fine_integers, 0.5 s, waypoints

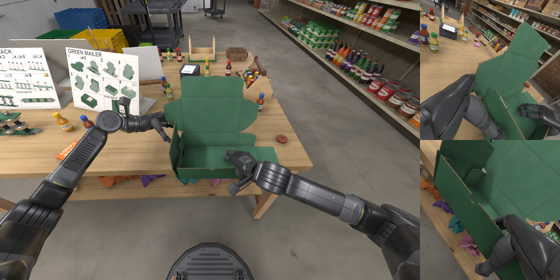R 405 -89 846, 17 7 -98, 89 41 19, 96, tips 16 -8 123, 21 106 124, 4 106 125, -13 107 122, -28 104 102. L 514 124 961, -23 -84 -49, -97 22 8, 96, tips 15 15 120, 21 -116 118, 4 -103 126, -12 -107 121, -28 -103 103. Base. Head 0 46. Camera 92 1 1379, 67 0 -75, 0 -100 0
40522,-8942,84600,16291,25505,2351,9600,1564,-784,12257,2055,10573,12418,410,10644,12524,-1252,10675,12160,-2813,10441,10220,51383,12385,96074,13909,-16634,7255,9600,1456,1474,12042,2089,-11572,11803,403,-10331,12560,-1236,-10675,12088,-2773,-10303,10293,0,0,0,-2,8006

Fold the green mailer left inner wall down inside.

40124,-8858,83817,16342,25863,1873,8376,1533,-835,12269,2101,10586,12430,768,9602,12725,-1256,10666,12164,-2815,10434,10224,48473,12223,96449,13732,-16700,8062,9600,1457,1124,12180,2087,-11147,11973,406,-9919,12560,-1232,-10390,12161,-2812,-10311,10255,8,16,0,7,8004
